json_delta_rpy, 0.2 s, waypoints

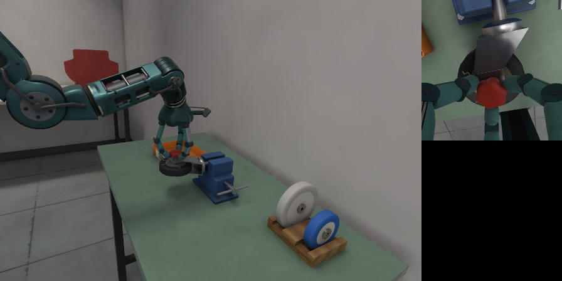R 566 52 147, 0 0 -100, -68 -74 0, 34, tips 0 -26 153, 22 13 152, -22 13 152. Base. Camera 291 -561 446, 51 78 -36, 85 -52 6

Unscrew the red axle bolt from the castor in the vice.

{"arm": {"position": {"x": 0.0, "y": -0.7, "z": 0.0}, "rotation": {"roll": 0.2, "pitch": 0.3, "yaw": 52.5}, "grip": 0.13, "thumb": {"thumb_x": 0.0, "thumb_y": 3.5, "thumb_z": -1.4}, "index": {"index_x": -3.3, "index_y": -2.2, "index_z": -1.1}, "middle": {"middle_x": 3.2, "middle_y": -2.1, "middle_z": -1.2}}, "base": {"forward": 0.1, "left": 0.0, "turn_left": 0.0}}
